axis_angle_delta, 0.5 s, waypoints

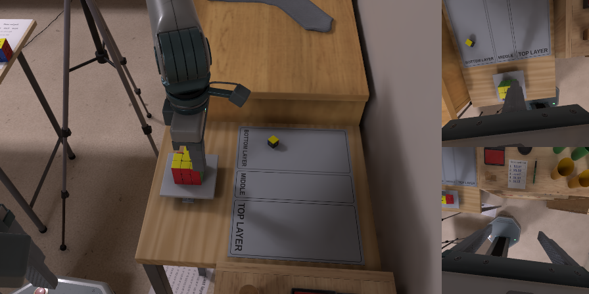R 421 -132 1196, 0 0 -100, 0 -100 0, 128. L 492 278 957, 0 0 -100, 8 -100 0, 0. Base. Camera 648 -197 1603, -14 62 -77, 98 17 -5

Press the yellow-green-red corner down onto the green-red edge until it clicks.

right position: 0.1 0.0 0.0
left position: 2.3 2.5 1.1; rotation: -0.01 0.03 1.00 7.5; gripper: 0.0
base: 0.0 0.0 0.0
